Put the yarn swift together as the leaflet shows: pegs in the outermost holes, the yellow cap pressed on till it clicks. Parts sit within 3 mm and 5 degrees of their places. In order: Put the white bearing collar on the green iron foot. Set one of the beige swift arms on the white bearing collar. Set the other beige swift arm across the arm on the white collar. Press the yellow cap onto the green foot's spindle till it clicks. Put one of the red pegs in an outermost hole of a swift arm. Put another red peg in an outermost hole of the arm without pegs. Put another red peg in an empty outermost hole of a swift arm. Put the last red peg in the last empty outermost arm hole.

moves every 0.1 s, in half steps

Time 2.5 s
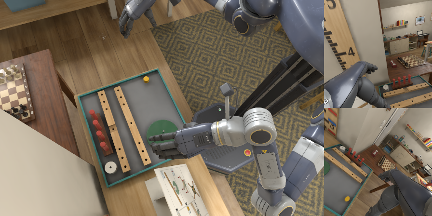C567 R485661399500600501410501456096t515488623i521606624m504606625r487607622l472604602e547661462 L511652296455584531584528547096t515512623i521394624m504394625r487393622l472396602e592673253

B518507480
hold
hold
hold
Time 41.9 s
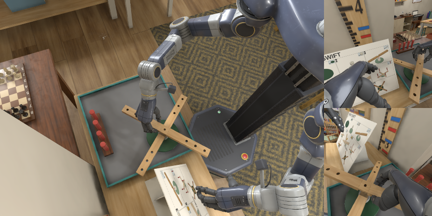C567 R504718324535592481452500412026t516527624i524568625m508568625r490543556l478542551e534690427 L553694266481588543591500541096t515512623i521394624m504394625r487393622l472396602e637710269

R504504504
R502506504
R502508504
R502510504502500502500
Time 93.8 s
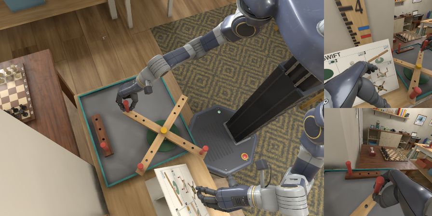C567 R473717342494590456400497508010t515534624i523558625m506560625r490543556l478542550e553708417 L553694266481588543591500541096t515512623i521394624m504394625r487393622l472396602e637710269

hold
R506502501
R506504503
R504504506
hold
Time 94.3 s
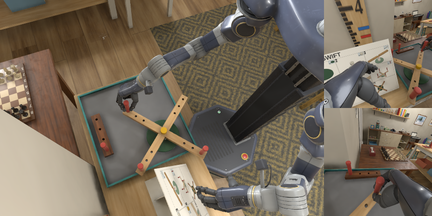C567 R473718342494590456400497508010t515534624i523558625m506560625r490543556l478542550e554708417 L553694266481588543591500541096t515512623i521394624m504394625r487393622l472396602e637710269

R500502502
R502504502
R504506502
R504508502
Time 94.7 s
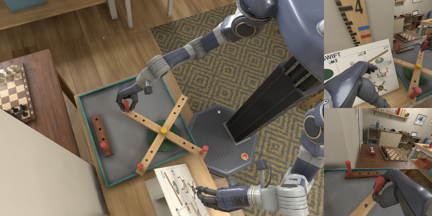C567 R473718342494590456400497508010t515534624i523558625m506560625r490543556l478542550e554709417 L553694266481588543591500541096t515512623i521394624m504394625r487393622l472396602e637710269

R504510502t500515495
R504512502
R504512502
R504512502
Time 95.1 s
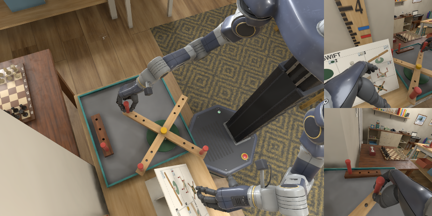C567 R473720342494590456400497508010t515534624i523558625m506560625r490543556l478542550e555709417 L553694266481588543591500541096t515512623i521394624m504394625r487393622l472396602e637710269

R504510502
hold
hold
hold
Rt500508498i499496499m500496499
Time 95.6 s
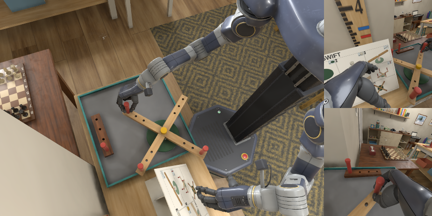C567 R473721342494590456400497508010t515534624i523558625m506560625r490543556l478542550e556710416 L553694266481588543591500541096t515512623i521394624m504394625r487393622l472396602e637710269

Rt500501500i500499500m500499500
Rt500499500i500502500m500501500
Rt500497500i500503500m500503500
Rt500497500i500504500m500504500
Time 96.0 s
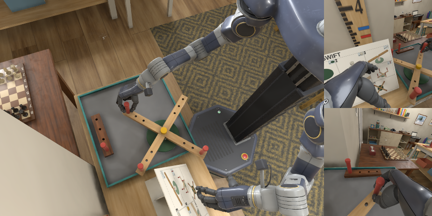C567 R473721342494590456400497508015t515532624i524560625m506562626r490543556l478542550e556710416 L553694266481588543591500541096t515512623i521394624m504394625r487393622l472396602e637710269

Rt500494500i500507500m500507500r500499502l500499501
Rr500496504l501498505
Rr500499505l500498504
Ri500502500m501501500r500499503l501498504
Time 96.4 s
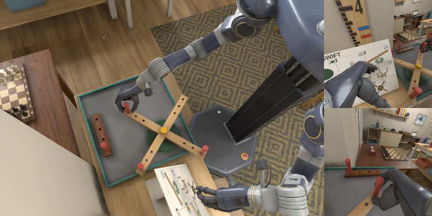C567 R473721342494590456400497508027t515526624i524567625m506568626r490541560l478540554e556710416 L553694266481588543591500541096t515512623i521394624m504394625r487393622l472396602e637710269

Rr500501505l500499504
hold
R504502504l500500503
Rr500500502
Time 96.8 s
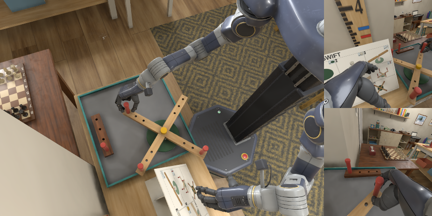C567 R473721342494590456400497508028t515526624i524568625m507568626r490541564l478539558e556710416 L553694266481588543591500541096t515512623i521394624m504394625r487393622l472396602e637710269

Rl501500502
hold
Rr500499501
R504496502t500499500i500501500
R504486502
R504468504
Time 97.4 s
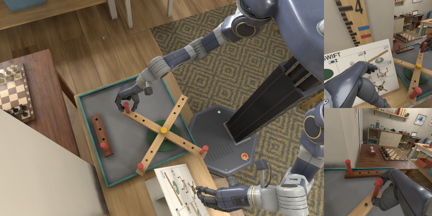C567 R473719342494590456400497508029t514525624i524569625m507568626r490540566l479539560e555709417 L553694266481588543591500541096t515512623i521394624m504394625r487393622l472396602e637710269

R504448504e442468507
R502432504e432458506
R500424502
R491432487
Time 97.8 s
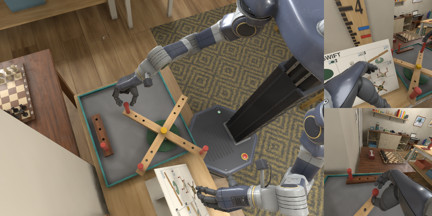C567 R473705343493590456400497508029t514525624i524569625m507568626r490540566l479539560e546703418 L553694266481588543591500541096t515512623i521394624m504394625r487393622l472396602e637710269

R475448464498498498500
R459470443496498498500
R450494430494498499500
R450516426494498499500e452460448
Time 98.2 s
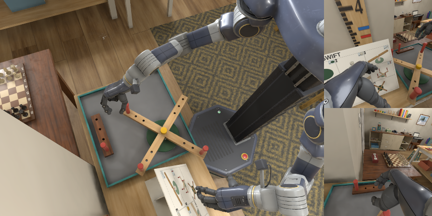C567 R464698331496589454400498506029t514525624i524569625m507568626r490540566l479539560e533695411 L553694266481588543591500541096t515512623i521394624m504394625r487393622l472396602e637710269

R450532428494498499500e459464445
R456542435494500499500e471474444
R467548445494500500500
R479542460
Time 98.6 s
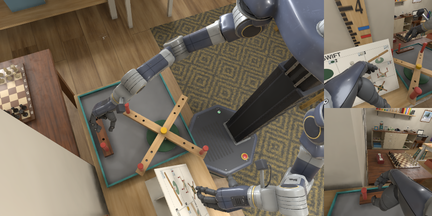C567 R454706315498587451400500505029t514525624i524569625m507568626r490540566l479539560e528690402 L553694266481588543591500541096t515512623i521394624m504394625r487393622l472396602e637710269

R490534479
R500522494
R504512502500500500500
hold
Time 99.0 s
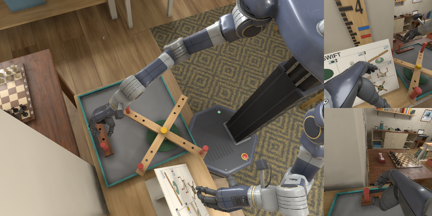C567 R453711312497587450400500505029t514525624i524569625m507568626r490540566l479539560e528691399 L553694266481588543591500541096t515512623i521394624m504394625r487393622l472396602e637710269

hold
R502512498
R501524492
R503542486
R504556480
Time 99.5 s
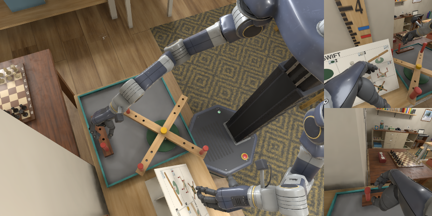C567 R452714311497587450400500505029t514525624i524569625m507568626r490540566l479539560e529692398 L553694266481588543591500541096t515512623i521394624m504394625r487393622l472396602e637710269

R504564478
R504560478
R503548484e491486467
R505536490t501504500i500496500m500495500
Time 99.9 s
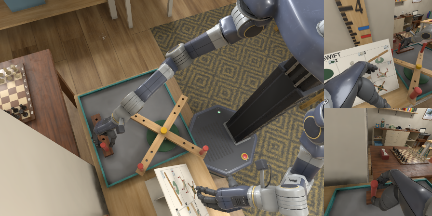C567 R452727305498587450400500505029t514525624i524569625m507568626r490540566l479539560e530693394 L553694266481588543591500541096t515512623i521394624m504394625r487393622l472396602e637710269

R505526494t501505500m500494500
R506522496i500496500m500494500
Rt500504500i500495500m500494500
R504504502t500504500m500494500
